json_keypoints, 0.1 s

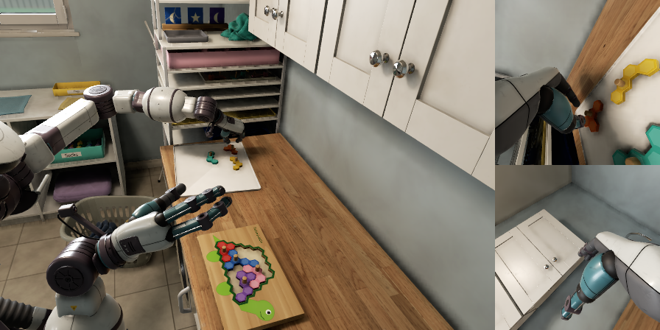R 666 -255 411, 78 60 19, 49 -77 42, 119, tips 21 -14 152, 30 130 154, 6 130 155. L 861 593 63, 6 48 -87, -100 -2 -8, 11, tips 22 -36 153, 23 -80 155, 9 -54 93. Camera 653 -773 803, 17 83 -53, 98 -17 5
{"right": {"points": [572.7, -326.6, 387.4, 631.8, -201.3, 381.7, 699.8, -307.8, 439.5], "thumb": [21.3, -13.6, 151.9], "index": [29.9, 129.6, 153.6], "middle": [5.7, 130.3, 154.5]}, "left": {"points": [854.5, 534.6, 167.4, 845.9, 592.4, 61.4, 876.4, 593.1, 63.8], "thumb": [21.7, -36.2, 153.1], "index": [23.3, -80.3, 154.6], "middle": [8.6, -54.1, 92.7]}}

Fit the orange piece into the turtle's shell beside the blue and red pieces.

{"right": {"points": [572.6, -326.6, 387.4, 631.8, -201.3, 381.7, 699.8, -307.8, 439.5], "thumb": [21.2, -13.5, 151.9], "index": [30.0, 129.5, 153.6]}, "left": {"points": [855.0, 536.2, 158.8, 846.4, 594.0, 52.9, 877.0, 594.7, 55.3], "thumb": [21.9, -36.2, 153.1], "index": [23.0, -80.6, 154.5], "middle": [8.6, -54.3, 92.5]}}
